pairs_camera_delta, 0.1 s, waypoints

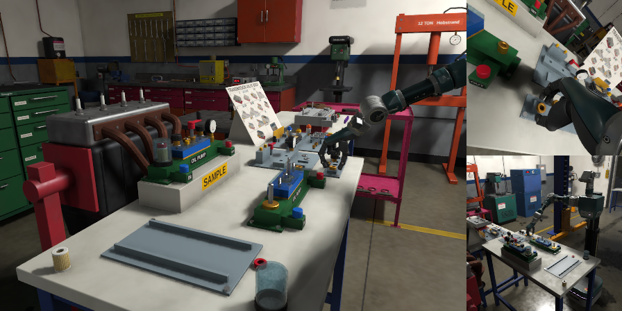R 340 31 1147, 0 95 30, -82 -17 54, 32, tips 15 23 124, 24 70 125, 6 70 125, -10 40 66, -22 39 60. Base. Camera 392, -1 -96 -28

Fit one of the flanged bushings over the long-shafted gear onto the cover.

rotation rx=-0.6 ry=-0.5 rz=-0.2 grip=-7 thumb thumb_x=+0 thumb_y=+6 thumb_z=+0 index index_x=+0 index_y=-5 index_z=+0 middle middle_x=+0 middle_y=-5 middle_z=+0 ring ring_x=+0 ring_y=+0 ring_z=-1 little little_x=+0 little_y=-1 little_z=-1 | base forward=+0 left=+0 turn_left=+0.0
